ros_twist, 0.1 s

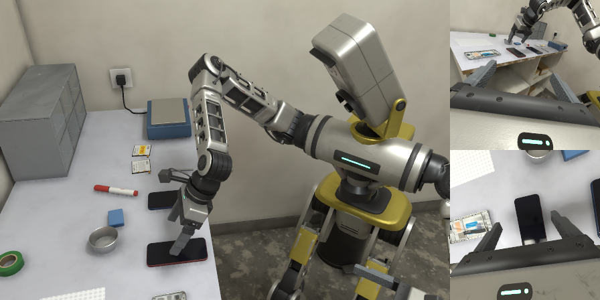R 501 -280 79, 36 -32 -88, -70 -72 -2, 100. L 441 120 119, 2 -100 -7, -100 -2 -2, 110. Camera 936 186 741, -67 -49 -56, -59 81 0

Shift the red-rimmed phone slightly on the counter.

right_twist: {linear: {x: 0.006, y: 0.003, z: -0.015}, angular: {x: -0.05, y: 0.02, z: 0.01}}
right_gripper: {position: 0.100}
left_twist: {linear: {x: 0.000, y: 0.000, z: 0.000}, angular: {x: 0.00, y: 0.00, z: 0.00}}
left_gripper: {position: 0.110}
